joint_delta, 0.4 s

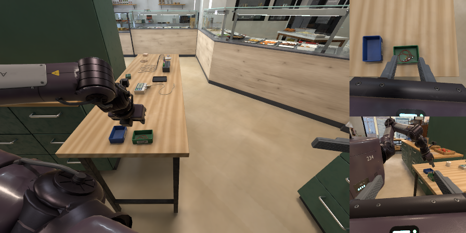R joints 53 63 -30 119 -42 63 -108, 352 -74 312, -38 92 -7, 92 38 11, 110. L joints 38 128 -24 141 -66 0 -17, 366 440 151, 46 32 -83, 56 -83 0, 43. Torso joints 626. Camera 122 54 501, 63 49 -61, 61 -79 0

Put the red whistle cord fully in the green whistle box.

R501500499499499500499500 L528524546509471565509544
